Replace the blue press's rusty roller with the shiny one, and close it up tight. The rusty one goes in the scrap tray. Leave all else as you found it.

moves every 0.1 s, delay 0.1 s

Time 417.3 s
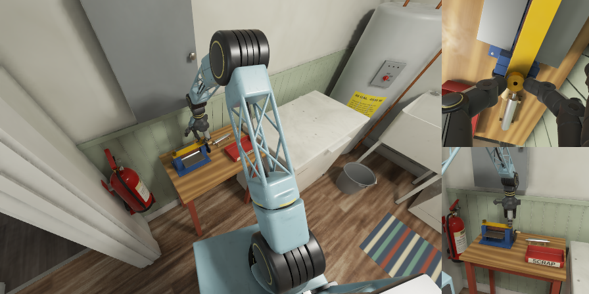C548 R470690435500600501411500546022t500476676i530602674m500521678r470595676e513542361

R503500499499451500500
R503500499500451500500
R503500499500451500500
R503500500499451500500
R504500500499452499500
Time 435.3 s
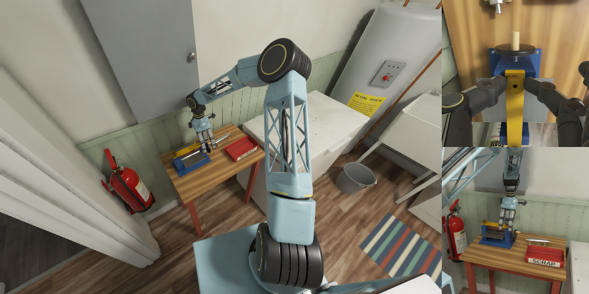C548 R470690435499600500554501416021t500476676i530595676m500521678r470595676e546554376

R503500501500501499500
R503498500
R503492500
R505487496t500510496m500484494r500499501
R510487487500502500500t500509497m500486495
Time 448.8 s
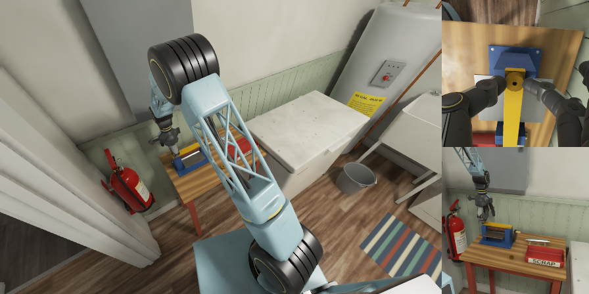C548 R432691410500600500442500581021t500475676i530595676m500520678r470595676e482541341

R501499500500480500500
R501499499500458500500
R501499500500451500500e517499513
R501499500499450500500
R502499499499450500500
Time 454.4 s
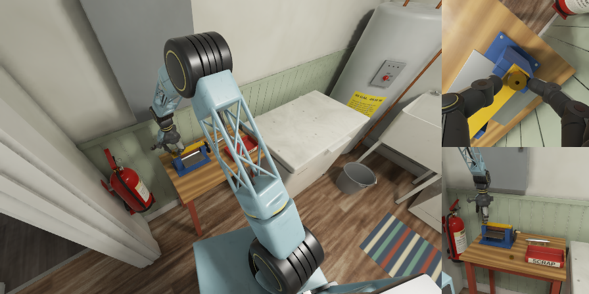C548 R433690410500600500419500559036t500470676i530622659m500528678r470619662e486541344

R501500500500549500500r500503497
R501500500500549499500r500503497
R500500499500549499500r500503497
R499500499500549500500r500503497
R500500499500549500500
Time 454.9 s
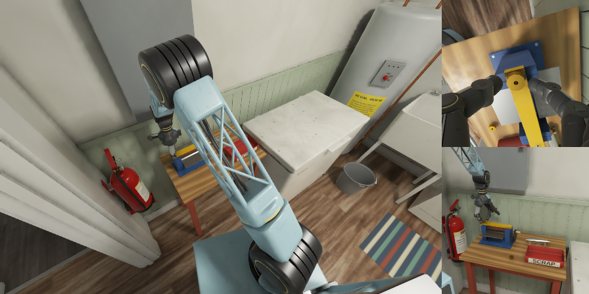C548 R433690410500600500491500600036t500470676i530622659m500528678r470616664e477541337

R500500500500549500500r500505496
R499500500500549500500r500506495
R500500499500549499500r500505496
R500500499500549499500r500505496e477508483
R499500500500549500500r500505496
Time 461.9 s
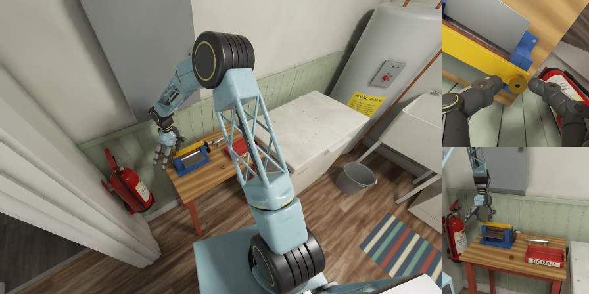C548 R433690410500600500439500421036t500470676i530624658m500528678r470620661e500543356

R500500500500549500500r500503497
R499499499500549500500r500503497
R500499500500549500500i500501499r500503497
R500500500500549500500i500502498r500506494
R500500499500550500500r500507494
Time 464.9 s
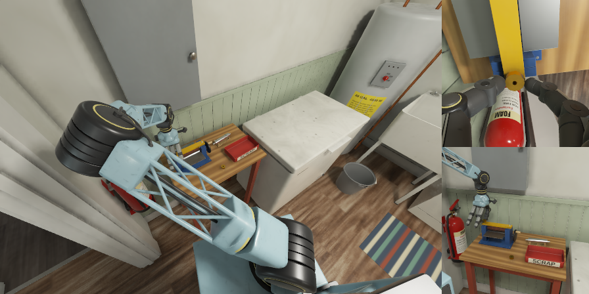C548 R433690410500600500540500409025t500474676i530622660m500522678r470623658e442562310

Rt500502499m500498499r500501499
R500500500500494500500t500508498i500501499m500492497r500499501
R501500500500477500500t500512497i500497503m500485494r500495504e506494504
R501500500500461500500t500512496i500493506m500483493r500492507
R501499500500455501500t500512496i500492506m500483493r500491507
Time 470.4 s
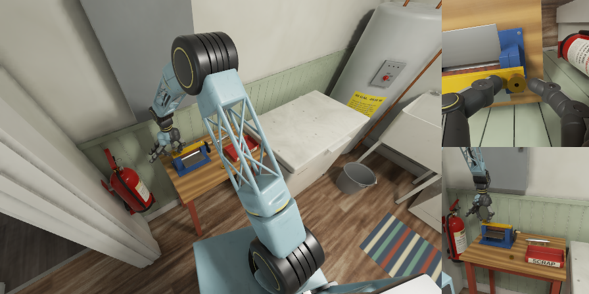C548 R433690410500600500403500477035t500470676i530624657m500528678r470621660e490541347

R500499499500549500500i500500499
R500499500500549499500e478500483
R500500500500549499500i500501499r500503497
R499501499500549500500i500503497
R500500499500549500500i500503497
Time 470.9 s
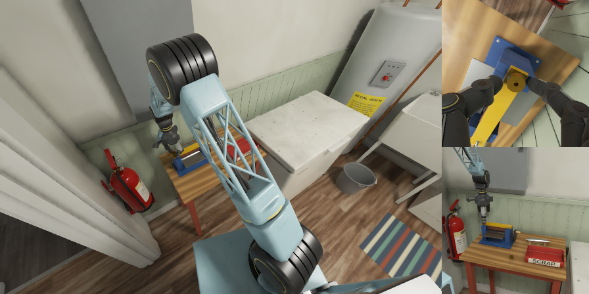C548 R433690409500600500425500566035t500470676i530621660m500528678r470620661e480541339

R500499500500549500500i500505496r500503497
R499500499500549500500
R500501499500549500500r500503497e479505483
R501500499500549500500r500506494
R500500499500549499500i500502498
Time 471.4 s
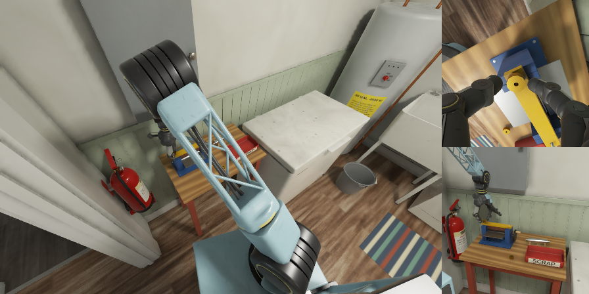C548 R433690409500600500509500600035t500470676i530624658m500528678r470618663e469543331

R500500500500548499500
R499500500500547500500
R500500500500547500500
R500500500500547500500
R500500500500547500500e480511485
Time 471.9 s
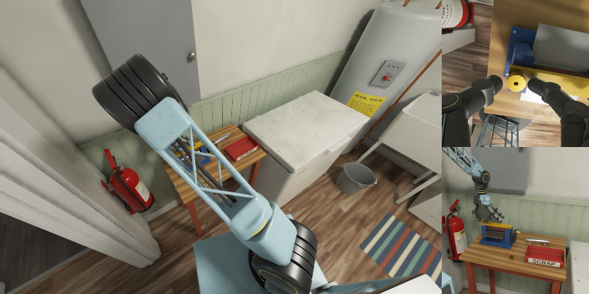C548 R433690409500600500585500553035t500470676i530623659m500528678r470619662e460547323

R500501499499547500500i500503497
R499501499500546500500
R500501500500545499500
R501500500499545499500
R500500500499545500500e483515488
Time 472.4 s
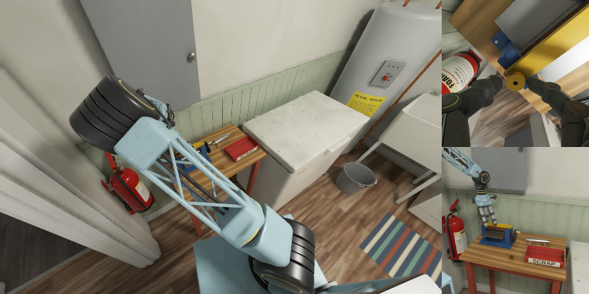C548 R433690409500600500595500468035t500470676i530622659m500528678r470619662e450554316

R500501500500545500500t500502500i500502498m500497500
R500501500500545499500t500505500m500494500
R500500500500545499500t500505500
R500501500500533500500t500505500m500494500
R501500500500514500500t500501500m500494500
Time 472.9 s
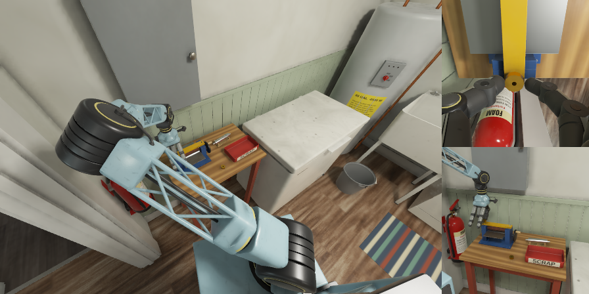C548 R432690409500600500543500410026t500473676i530621660m500522678r470619662e443561310

Rm500494500
R501500500t500502499m500498499
Rt500507498i500502498m500492497r500504496
R501500500500488500500t500512496i500498502m500486494r500500499
R501500500500471500500t500514496i500494505m500482493r500496503e508492506
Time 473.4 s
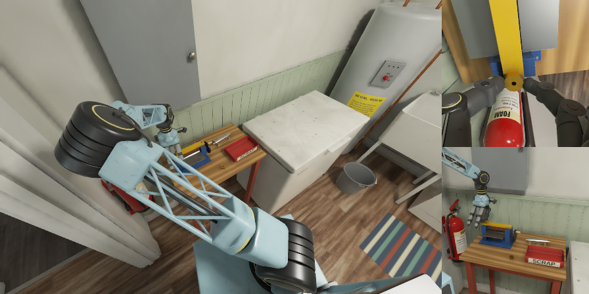C548 R433690409500600500548500412022t500474676i530620661m500520678r470617663e443561310

R502500500500459500500t500513496i500492506r500495504
R502499501500455500500i500491506r500496503
R502499501500455501500i500493505r500497502
R502499501500455501500i500492505m500482493e515487511
R501499501501455500500i500492505
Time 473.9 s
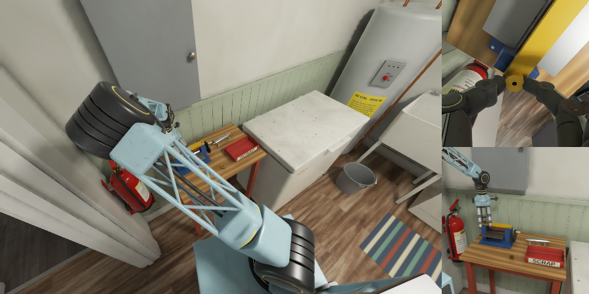C548 R433690409500600500597500475021t500475676i530609669m500519678r470607671e451554316

R500499502501454500500
R501499502500454501500i500495503r500502499
R500499502500453501500
R500499502501453501500
R499499502501453501500
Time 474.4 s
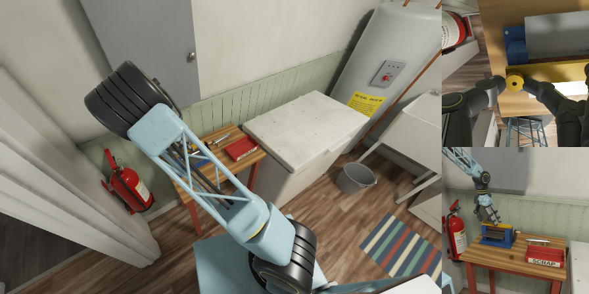C548 R433690410500600500580500560021t500475676i530601674m500520678r470608670e460547324

R499499502500452500500
R499499502500452500500
R498499501500453500500e516494513
R498499501500452501500
R498499501500451501500
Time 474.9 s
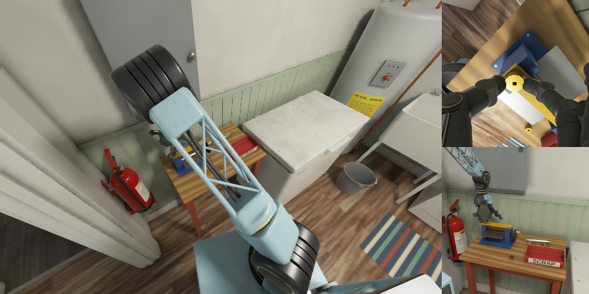C548 R433691410501600500501500600021t500475676i530601674m500520678r470608670e470544332

R499499500500450500500
R498499500500450500500
R498499500500451500500e517497513
R499499499499451500500
R499499499499451500500
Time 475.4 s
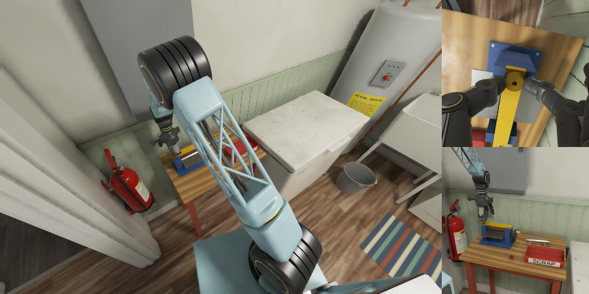C548 R432690410501600500419500559021t500475676i530601674m500520678r470608670e480542340

R500499499500450500500
R500499498500450501500
R501499498499451500500
R501499498499451500500e516500513
R502499498500451500500
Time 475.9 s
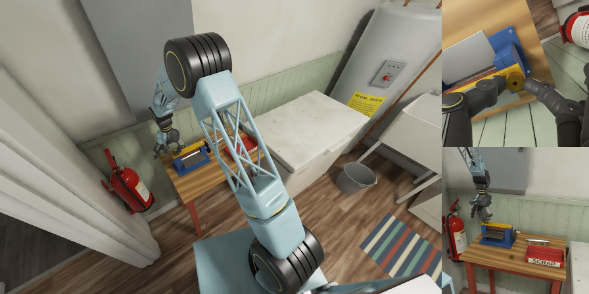C548 R432690410500600500405500469021t500475676i530601674m500520678r470608670e490541348

R502499498500451500500
R503499498500450499500
R503499499500450499500
R504499499499451499500
R505498500499451500500
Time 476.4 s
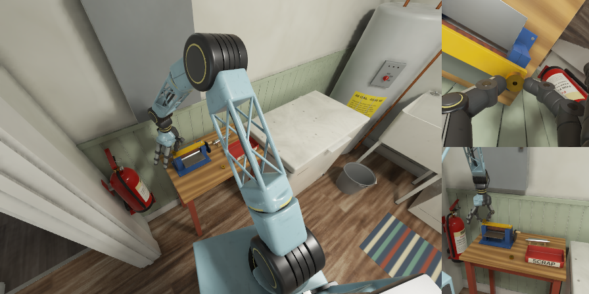C548 R432690409500600500470500405022t500476676i530601674m500520678r470608670e500543356

R505500501500452500500
R505500501500453500500
R505500501500453499500
R505500502500453499500
R503500501500459500500
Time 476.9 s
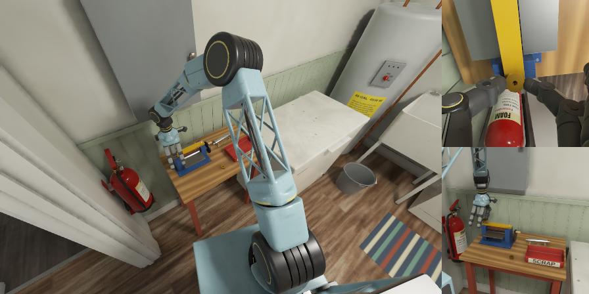C548 R432690410500600501564501423021t500476676i530601674m500520678r470608670e510547364

R502500500499477500500
hold
R500501499500500500500
hold
hold
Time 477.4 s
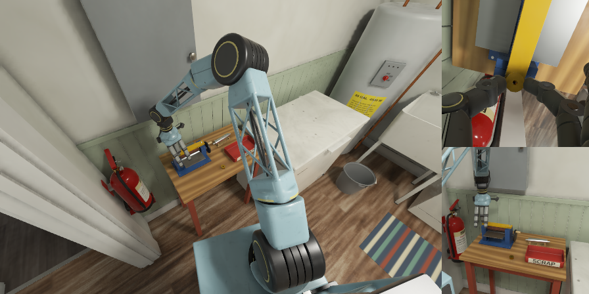C548 R433689409500600500573501432021t500476676i530601674m500520678r470608670e513548366

R501494500
R502486498e501491492
R506479491
R510479482
R517496472
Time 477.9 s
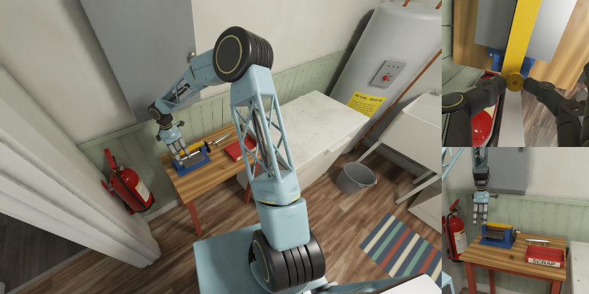C548 R435682406500600500573501432021t500476676i530601674m500520678r470608670e516541360

R521517465500499499500
R520532464
R516538467
R512542470
R508544473499499500500
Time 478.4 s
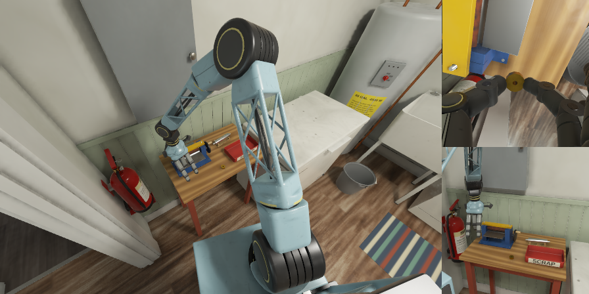C548 R445701386500600500574500432021t500476676i530601674m500520678r470608670e513540358

R506543476
R505540479500499500500
R504533484
R502527490
R501521496e482511501
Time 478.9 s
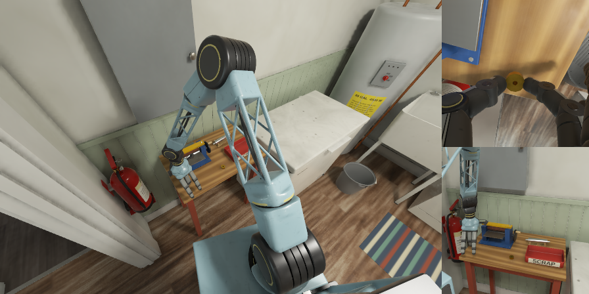C548 R447719377500600500574500433021t500476676i530601674m500520678r470608670e502548362

R500517499e485509501
R500509499e493505501
Re498501500
hold
R499499500
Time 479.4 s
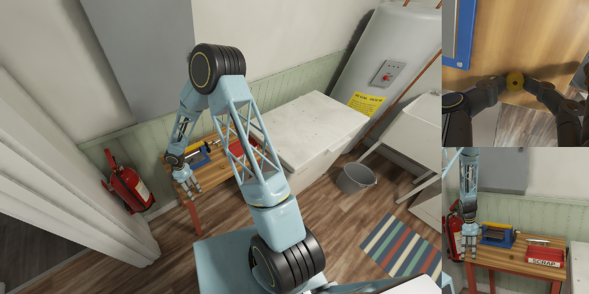C548 R447723377500600500574500433021t500476676i530601674m500520678r470608670e498550362

hold
hold
R500501500
R500503500
R501505500
R501505500
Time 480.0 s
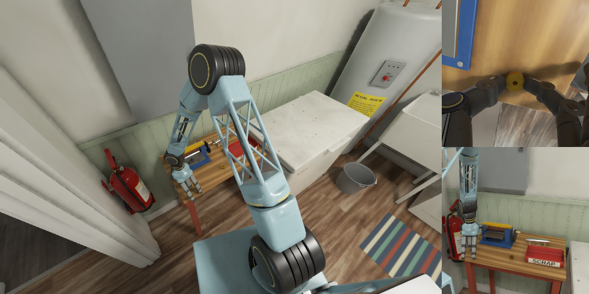C548 R447724377500600500574500433021t500476676i530601674m500520678r470608670e497551362

R500500500
hold
R501500500
hold
hold
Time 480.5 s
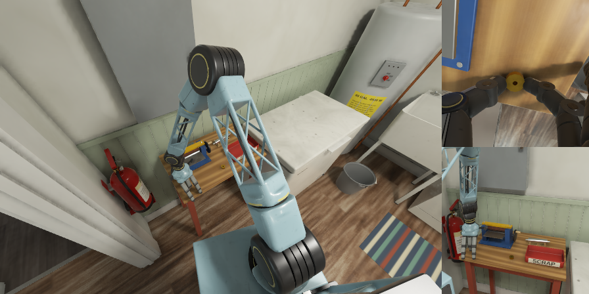C548 R447725377500600500574500433021t500476676i530601674m500520678r470608670e497551363

hold
Rt500509497m500482493
Rt500504499m500492498
Rt500499500m500500501
R500499500m500501500
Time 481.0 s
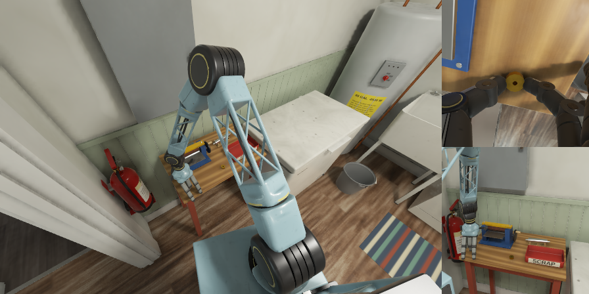C548 R447725377500600500574500433022t500475676i530601674m500521679r470608670e498551363

R500494500
R500488500t500500499m500501499
R500479499t500498499m500501499
R500474500t500494500i500504497m500506500r500503498
R501477500t500491500i500513492m500510499r500509493
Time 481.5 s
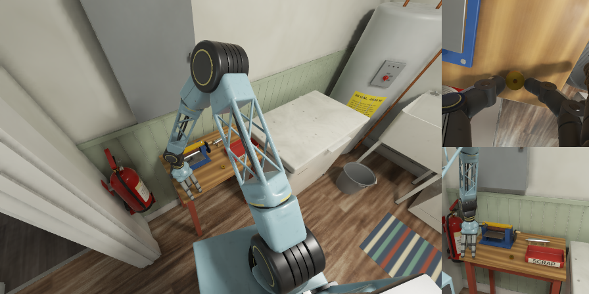C548 R447718377500600500574500433027t500473675i530601674m500523678r470608670e502546360

R500484500t500493501i500518488m500508500r500512491
R500492500t500497500i500514490
R500497500500499500500i500509493
R500500500i500507494r500505495
Ri500505495r500505495
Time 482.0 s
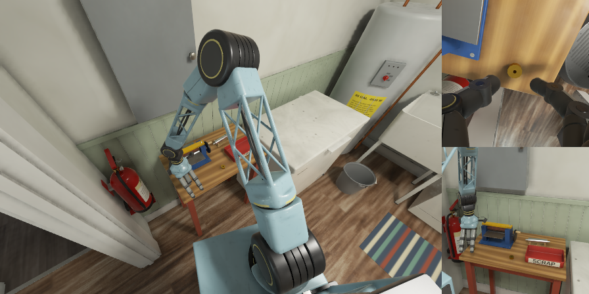C548 R447712377500600500575500434042t500466676i530620661m500532678r470620661e505543359

Ri500503497
Ri500504496r500503497
Rt500497502i500504497m500503501r500502499
Rt500482505i500495503m500517504r500496503
Rt500462505i500483512m500534504r500488508
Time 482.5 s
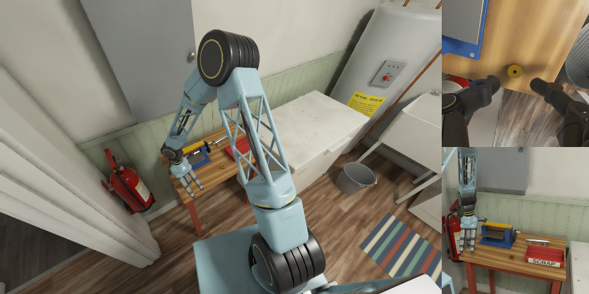C548 R447712377500600500575500434045t500465677i530622659m500533679r470619662e505543359

Rt500448500i500472517m500550500r500478514
Rt500460497i500475514m500538497r500476513
Rm500524495r500483508
Rt500487495m500511496
Rm500506498
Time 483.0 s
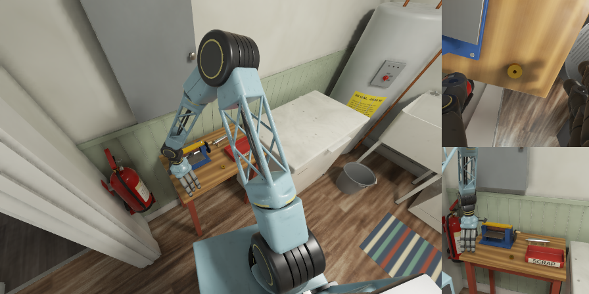C548 R447712377500600500575500434149t500413678i530592678m500586679r470592678e505543359

Rt500495498
R500496500t500501499i500496500m500496500r500497500
R500489500t500506500i500493500m500492500r500493500
R501478501t500509500i500491500m500490500r500491500
R501466504t500510500i500490500m500490500r500490500
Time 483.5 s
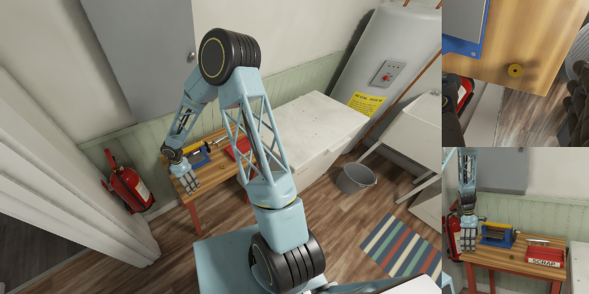C548 R448707377500600500575500434144t500414677i530583679m500582678r470583679e508540357

R501461510500504500500t500509500i500490500m500490500r500490500
R502463517500512500500t500508499i500490499m500490499r500490499
R502472520499524500500t500507499i500490499m500489499r500489499
R501483517499539500500t500506500i500490500m500489500r500490500
R501491514500549500500t500507500i500490500m500489500r500490500
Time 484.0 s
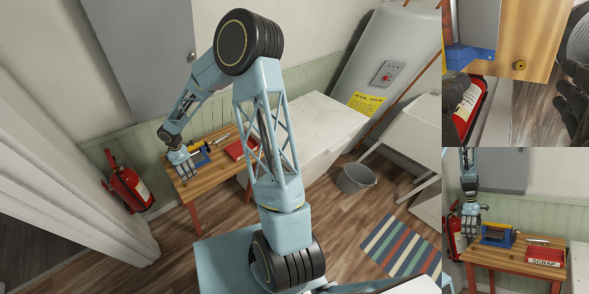C548 R448691385500600500554500416118t500425676i530568678m500567678r470568678e515532350

R500492514501551500500t500508499i500489500m500489500r500489500e484493484
R502492516500551500500t500509499i500489500m500489500r500488500e484494486
R502493519500551500500t500509499i500489500m500489500r500488500
R502494522500551500500t500509500i500488500m500489500r500489500
R502494523501550500500t500510500i500488500m500488500r500489500
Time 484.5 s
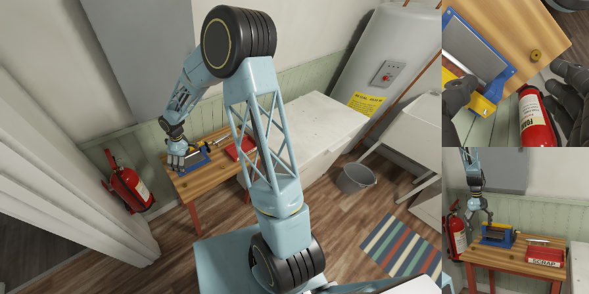C548 R449687394500600500460500408091t500436676i530552678m500550678r470551678e507530344

R502494523501550500500t500511500i500488500m500488500r500489500
R502494524500551500500t500511500i500489500m500495500r500489500
R502495524500551500500t500510500i500495500m500495500r500495500
R502495524500551500500t500511500i500496500m500496500r500496500
R502494523500551500500t500511500e480506495
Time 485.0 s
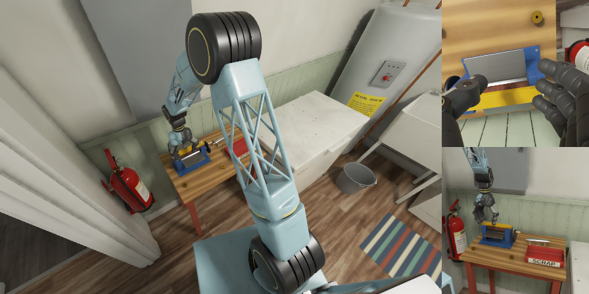C548 R450684407500600500402500481065t500451676i530538678m500538678r470538678e499532342

R502494524500551500500t500501500m500499500r500499500
R501495521500550500500t500503500i500496500m500497500r500496500
R502497518501549500500t500502500i500499500m500499500r500499500
R502500515501541499500t500505500
R501504514500528500500t500505500
